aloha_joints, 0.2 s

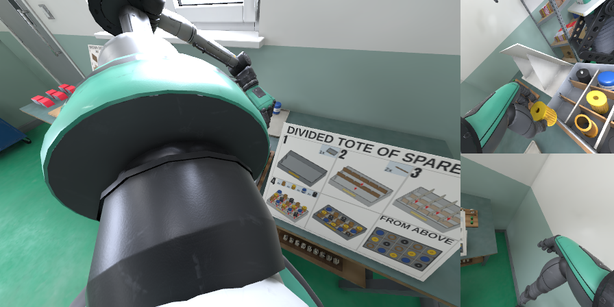R joints 10 124 32 102 117 -79 28, 418 -310 527, 0 0 -100, 100 0 0, 96, tips 15 -12 123, 21 106 124, 4 106 125, -13 107 122, -28 104 102. L joints 22 116 -57 97 -11 66 61, 293 474 147, 5 -15 -99, -30 94 -16, 21, tips 15 -22 124, 15 -71 125, 7 -45 63, -10 -42 56, -22 -42 51. Torso joints 282. Base. Head 71 48. Camera 62 74 532, 15 63 -76, 94 -33 -8
[0.390, 2.030, -0.993, 1.692, -0.201, 1.151, 1.061, 0.22, 0.015, -0.022, 0.124, 0.015, -0.071, 0.125, 0.007, -0.045, 0.063, -0.010, -0.042, 0.056, -0.022, -0.042, 0.051, 0.171, 2.164, 0.552, 1.787, 2.035, -1.383, 0.488, 1.00, 0.015, -0.012, 0.123, 0.021, 0.106, 0.124, 0.004, 0.106, 0.125, -0.013, 0.107, 0.122, -0.028, 0.104, 0.102, 0.282, 0.000, 0.000, 0.000, 1.234, 0.844]

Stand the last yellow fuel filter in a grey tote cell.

[0.382, 2.032, -0.985, 1.790, -0.259, 1.150, 1.014, 0.06, 0.017, -0.034, 0.122, 0.016, -0.059, 0.123, 0.007, -0.044, 0.063, -0.010, -0.043, 0.056, -0.022, -0.042, 0.051, 0.169, 2.164, 0.552, 1.787, 2.035, -1.381, 0.489, 1.00, 0.015, -0.012, 0.123, 0.021, 0.106, 0.124, 0.004, 0.106, 0.125, -0.013, 0.107, 0.122, -0.028, 0.104, 0.102, 0.282, 0.000, 0.000, 0.000, 1.233, 0.844]
